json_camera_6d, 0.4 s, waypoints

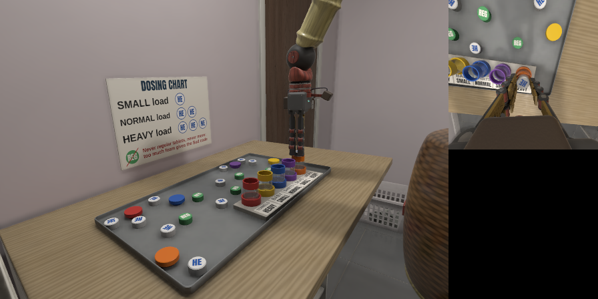R 242 -5 792, 6 96 26, 52 -25 82, 30. Camera 316, -5 -96 -26
{"arm": {"position": [0.242, -0.005, 0.792], "rotation": [-0.853, -0.088, 0.514, 0.519, -0.251, 0.817], "gripper": 0.030}}

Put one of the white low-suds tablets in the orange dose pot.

{"arm": {"position": [0.241, -0.003, 0.793], "rotation": [-0.853, -0.090, 0.514, 0.519, -0.252, 0.817], "gripper": 0.043}}
